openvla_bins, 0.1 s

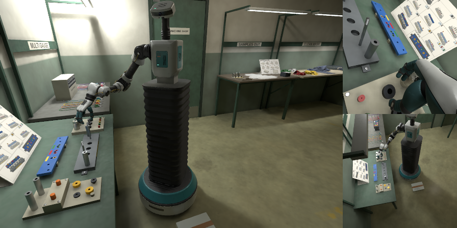R -573 43 1168, 0 93 38, -57 31 -76, 52, tips 15 13 124, 24 79 126, 6 80 125, -10 40 67, -21 38 60. Base. Camera 555, 0 -93 -38

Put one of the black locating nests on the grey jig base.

128 129 128 129 128 128 124 128 123 129 129 132 128 129 130 129 128 127 129 128 128 128 128 128 128
